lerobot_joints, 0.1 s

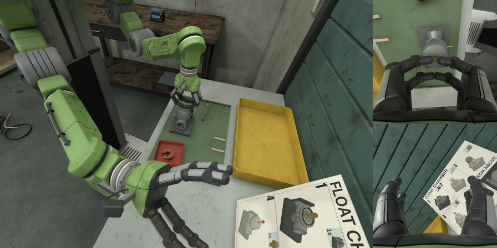R joints 25 -33 93 25 123 -31 37, 671 -357 293, 99 -1 11, 9 -59 -80, 126, tips 18 -74 147, 18 74 147, -18 74 147, -18 -74 147. L joints -22 -18 65 68 114 155 141, 442 53 119, 0 0 -100, -100 -9 0, 6, tips 18 11 130, 18 -11 130, -18 -7 130, -18 6 130. Torso joints 734. Base. Camera 657 -460 591, -26 64 -72, 90 43 7
{"right_j1.pos": 24.9, "right_j2.pos": -32.7, "right_j3.pos": 93.3, "right_j4.pos": 24.6, "right_j5.pos": 122.6, "right_j6.pos": -31.2, "right_j7.pos": 37.4, "right_grip.pos": 100, "right_thumb_x.pos": 18.4, "right_thumb_y.pos": -74.0, "right_thumb_z.pos": 146.6, "right_index_x.pos": 18.4, "right_index_y.pos": 73.9, "right_index_z.pos": 146.6, "right_middle_x.pos": -18.4, "right_middle_y.pos": 73.9, "right_middle_z.pos": 146.6, "right_ring_x.pos": -18.4, "right_ring_y.pos": -73.8, "right_ring_z.pos": 146.7, "left_j1.pos": -21.9, "left_j2.pos": -17.6, "left_j3.pos": 65.2, "left_j4.pos": 67.7, "left_j5.pos": 113.8, "left_j6.pos": 155.0, "left_j7.pos": 140.9, "left_grip.pos": 5, "left_thumb_x.pos": 18.0, "left_thumb_y.pos": 11.3, "left_thumb_z.pos": 129.7, "left_index_x.pos": 18.4, "left_index_y.pos": -11.0, "left_index_z.pos": 130.2, "left_middle_x.pos": -18.4, "left_middle_y.pos": -6.7, "left_middle_z.pos": 129.8, "left_ring_x.pos": -18.4, "left_ring_y.pos": 5.9, "left_ring_z.pos": 130.0, "t1.pos": 733.9, "forward.pos": 0.0, "left.pos": 0.0, "turn_left.pos": 0.0}

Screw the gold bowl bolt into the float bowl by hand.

{"right_j1.pos": 24.9, "right_j2.pos": -32.7, "right_j3.pos": 93.3, "right_j4.pos": 24.6, "right_j5.pos": 122.6, "right_j6.pos": -31.2, "right_j7.pos": 37.4, "right_grip.pos": 100, "right_thumb_x.pos": 18.4, "right_thumb_y.pos": -73.8, "right_thumb_z.pos": 146.7, "right_index_x.pos": 18.4, "right_index_y.pos": 73.6, "right_index_z.pos": 146.7, "right_middle_x.pos": -18.4, "right_middle_y.pos": 73.6, "right_middle_z.pos": 146.7, "right_ring_x.pos": -18.4, "right_ring_y.pos": -73.6, "right_ring_z.pos": 146.7, "left_j1.pos": -21.6, "left_j2.pos": -17.6, "left_j3.pos": 68.9, "left_j4.pos": 62.0, "left_j5.pos": 118.4, "left_j6.pos": 149.5, "left_j7.pos": 115.8, "left_grip.pos": 0, "left_thumb_x.pos": 18.0, "left_thumb_y.pos": 4.1, "left_thumb_z.pos": 126.1, "left_index_x.pos": 18.4, "left_index_y.pos": 0.7, "left_index_z.pos": 123.4, "left_middle_x.pos": -18.4, "left_middle_y.pos": 3.8, "left_middle_z.pos": 123.3, "left_ring_x.pos": -18.4, "left_ring_y.pos": -4.7, "left_ring_z.pos": 122.6, "t1.pos": 733.9, "forward.pos": -0.2, "left.pos": 0.1, "turn_left.pos": 0.0}
